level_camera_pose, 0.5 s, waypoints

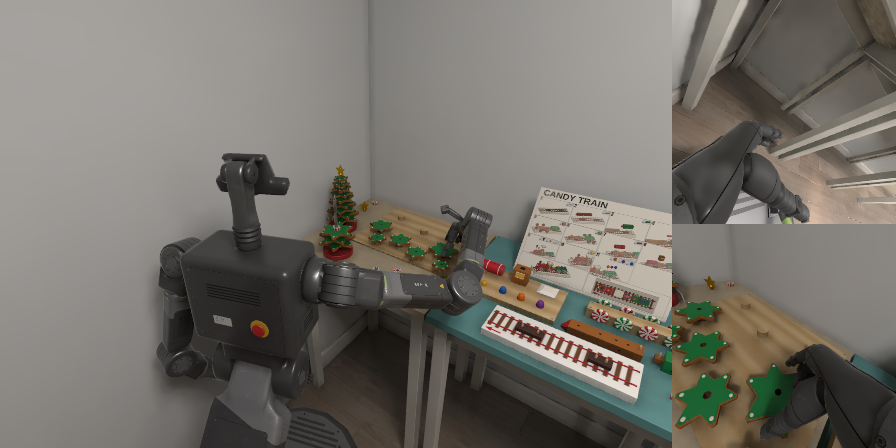R 362 764 1163, -38 91 14, 34 0 94, 64, tips 15 -6 125, 15 101 125, 7 44 74, -10 40 66, -21 39 59. L -187 1177 908, 85 23 -48, -39 -33 -86, 96, tips 15 12 123, 21 -106 124, 4 -106 125, -13 -107 122, -28 -104 102. Base. Camera 1670, -3 49 87, 100 6 0
R591691541462591514534500594064t500500500i500500500m500500500r500500500l500500500 L453794477585523452461467414096t500500500i500500500m500500500r500500500l500500500 B500500500

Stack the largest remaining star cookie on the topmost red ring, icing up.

R591696541462591514534500594064i500499500m500500499
